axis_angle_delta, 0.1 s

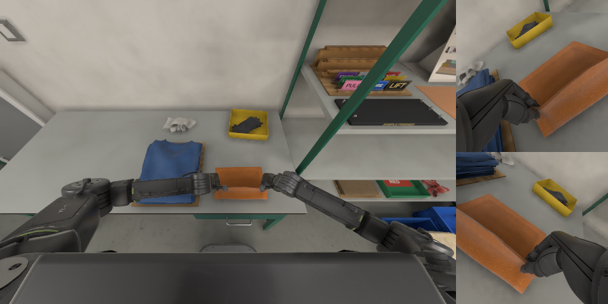R 395 -161 198, -19 17 -97, 98 3 -18, 0, tips 16 29 106, 18 42 106, 5 39 105, -10 38 102, -23 40 92. L 396 47 199, -19 -16 -97, -98 4 19, 0, tips 12 -35 105, 19 -44 106, 3 -40 106, -10 -38 102, -24 -40 91. Base. Head 0 54. Camera 126 -1 862, 58 0 -82, 0 -100 0

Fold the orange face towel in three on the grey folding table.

right position: 2.2 0.0 -1.4; rotation: 0.00 0.97 0.22 6.7; gripper: 0.0; thumb: 0.2 4.0 -2.2; index: -0.3 -2.1 -1.0; middle: -0.1 -0.8 -0.5; ring: 0.0 0.0 0.0; little: 0.0 0.1 0.0
left position: 2.1 0.1 -1.4; rotation: 0.00 0.99 -0.15 6.6; thumb: 0.6 -3.6 -2.0; index: -0.4 2.0 -1.0; middle: 0.2 1.2 -0.8; ring: 0.0 0.0 0.0; little: 0.0 0.0 0.0
base: 0.0 0.0 0.0
